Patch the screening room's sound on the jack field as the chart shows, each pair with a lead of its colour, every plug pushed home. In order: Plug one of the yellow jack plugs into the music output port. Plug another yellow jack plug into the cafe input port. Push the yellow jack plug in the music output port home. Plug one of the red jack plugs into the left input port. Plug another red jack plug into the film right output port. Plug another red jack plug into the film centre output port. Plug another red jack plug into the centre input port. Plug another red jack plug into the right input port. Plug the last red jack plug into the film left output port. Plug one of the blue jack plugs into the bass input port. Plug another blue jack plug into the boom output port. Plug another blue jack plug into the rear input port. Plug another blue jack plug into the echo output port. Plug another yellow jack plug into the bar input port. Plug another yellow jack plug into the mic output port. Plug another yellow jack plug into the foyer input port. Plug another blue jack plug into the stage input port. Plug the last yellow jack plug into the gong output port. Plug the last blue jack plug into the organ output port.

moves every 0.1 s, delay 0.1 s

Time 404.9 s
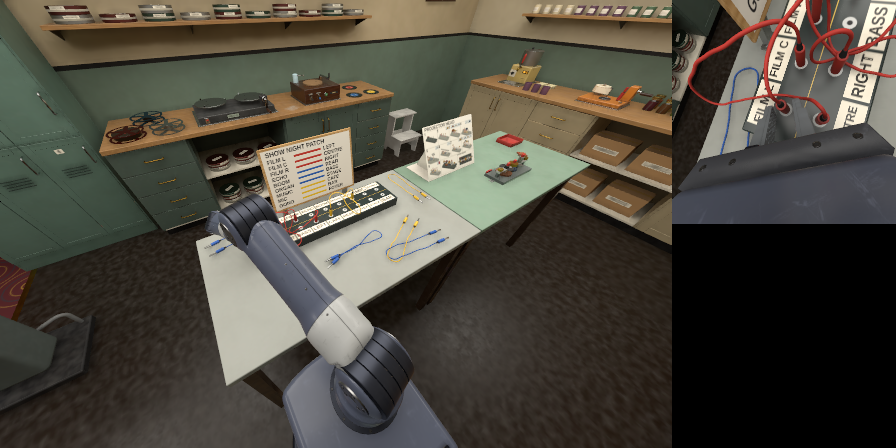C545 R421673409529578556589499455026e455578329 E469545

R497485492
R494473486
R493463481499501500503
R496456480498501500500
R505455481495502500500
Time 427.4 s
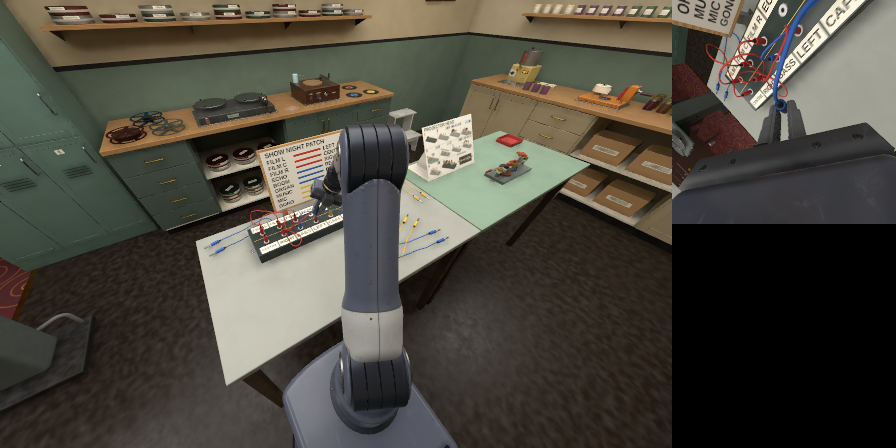C545 R481636404457590513590541511012e512539323 E469545

R507493561526489494500
R507500561526489492500
R507506560525489490500
R507515553521490490500
R506524546517492490500
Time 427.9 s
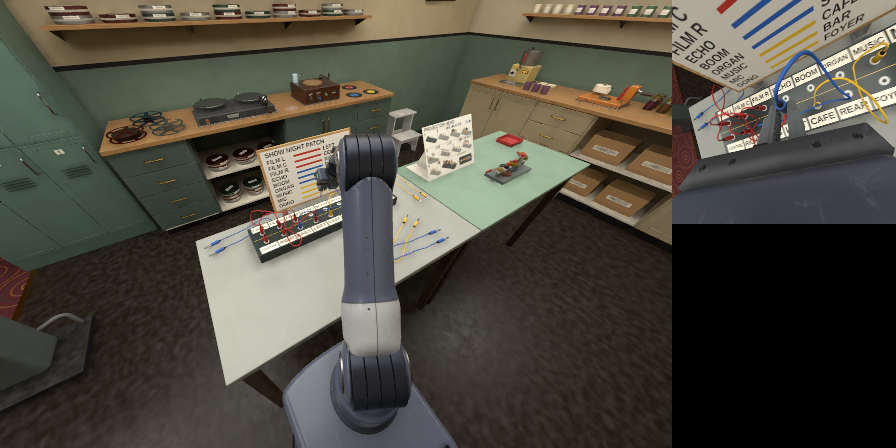C545 R485637439464581547588512547012e511550336 E469545

R504534531512495493500
R502540517506497497500
R501542506502499499500
R500541501
R500535498
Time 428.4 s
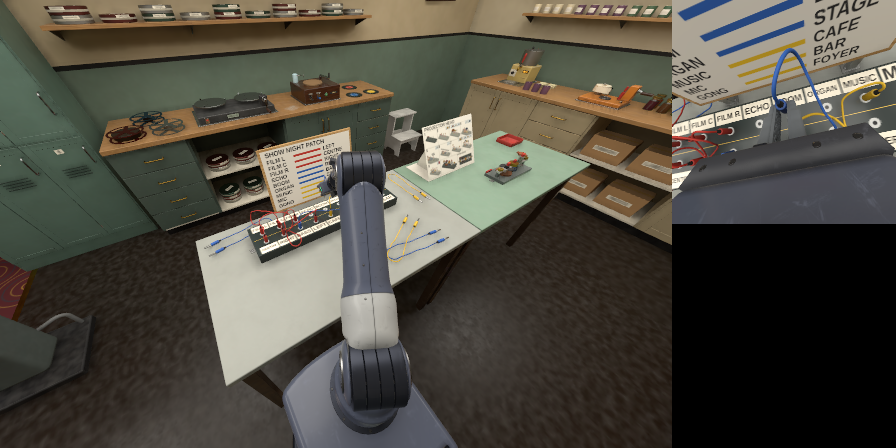C545 R486657449467578554585500552012e511564347 E469545

R500524498
R501513498
R500505499
hold
R500500499
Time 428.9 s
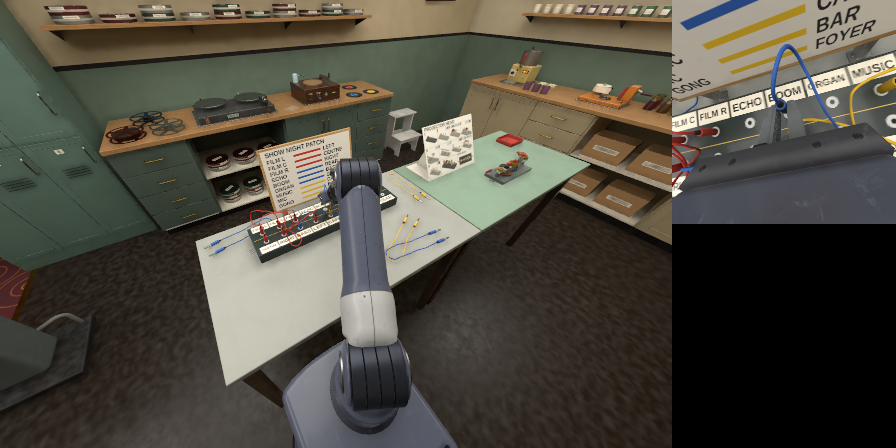C545 R486664449467578554585501552012e510567350 E469545

hold
hold
hold
R500499499501500500500
R501501498
R501503498
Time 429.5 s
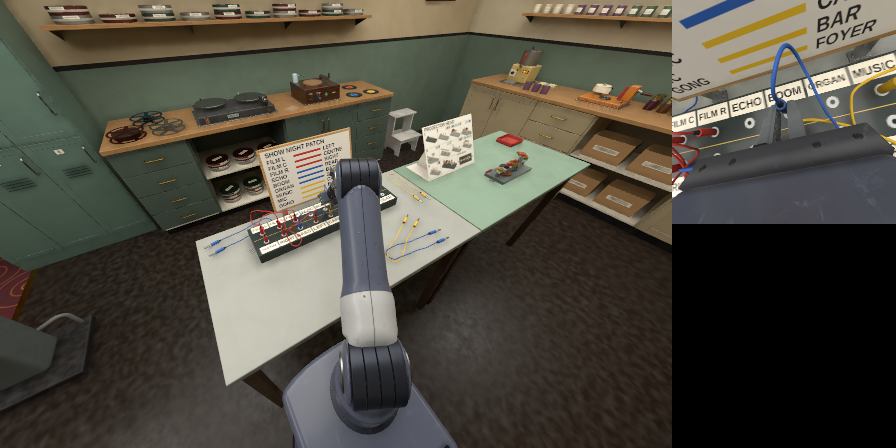C545 R486665449467577554585500552012e510567350 E469545

R501504499
R500505499
R500505499
R500505499
R500505499
